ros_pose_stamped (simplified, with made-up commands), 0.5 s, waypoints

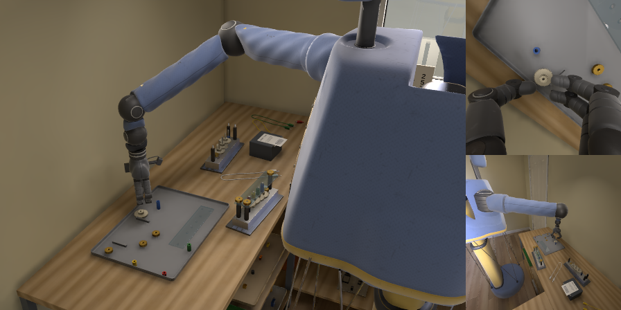R 795 -216 77, 0 0 -100, -64 77 0, 22, tips 0 -23 158, 15 22 160, -15 22 160. Base. Camera -69 1045 1127, 32 -80 -50, -93 -38 1
pose: {position: {x: 0.7954, y: -0.2157, z: 0.0772}, orientation: {x: 0.341, y: -0.940, z: 0.001, w: 0.002}}
gripper: {position: 0.0223}
thumb: {thumb_x: 0.0000, thumb_y: -0.0231, thumb_z: 0.1584}
index: {index_x: 0.0152, index_y: 0.0216, index_z: 0.1596}
middle: {middle_x: -0.0152, middle_y: 0.0218, middle_z: 0.1597}
base: {forward: 0.0000, left: 0.0000, turn_left: 0.000}

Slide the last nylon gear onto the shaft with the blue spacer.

pose: {position: {x: 0.7981, y: -0.2138, z: 0.0135}, orientation: {x: 0.337, y: -0.942, z: -0.002, w: -0.002}}
gripper: {position: 0.0220}
thumb: {thumb_x: 0.0000, thumb_y: -0.0233, thumb_z: 0.1586}
index: {index_x: 0.0152, index_y: 0.0219, index_z: 0.1598}
middle: {middle_x: -0.0152, middle_y: 0.0216, middle_z: 0.1597}
base: {forward: 0.0000, left: 0.0000, turn_left: 0.001}
